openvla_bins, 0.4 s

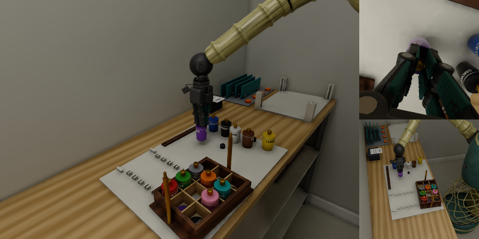R 91 4 898, 5 89 45, 75 -33 57, 11. Base. Camera 1390, -6 -89 -44

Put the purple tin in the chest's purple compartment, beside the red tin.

113 126 65 128 128 128 0 128 128 128
